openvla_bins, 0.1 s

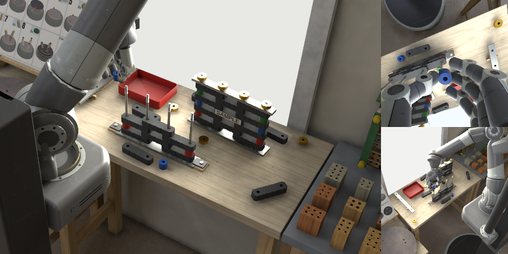R -199 -152 1598, -7 77 63, -58 -55 61, 19, tips 0 -21 176, 30 16 177, 0 21 179, -30 14 177. Base. Camera 1975, 6 -77 -63

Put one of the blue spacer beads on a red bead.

133 131 131 127 129 128 6 128 128 128 128 128 128 128 128 128 128 128 128 128 128 128
